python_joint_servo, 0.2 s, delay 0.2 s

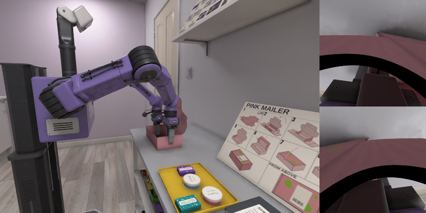R joints 118 22 50 94 -43 -72 76, 514 -95 58, 0 0 -100, 1 -100 0, 22. L joints 116 26 46 97 -49 -68 74, 511 130 22, 1 0 -100, 1 -100 0, 25. Torso joints 644. Base. Camera 211 -817 362, 32 93 -16, 95 -32 0
right.servo_j([2.058, 0.376, 0.865, 1.643, -0.745, -1.263, 1.327])
right.gripper.move(0.022)
left.servo_j([2.019, 0.448, 0.803, 1.687, -0.850, -1.179, 1.295])
left.gripper.move(0.025)
torso.move(0.644)
base.move(0.000, 0.000, 0.000)

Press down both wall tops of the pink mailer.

right.servo_j([2.077, 0.380, 0.871, 1.649, -0.726, -1.282, 1.330])
left.servo_j([2.099, 0.479, 0.838, 1.713, -0.770, -1.276, 1.310])
left.gripper.move(0.022)
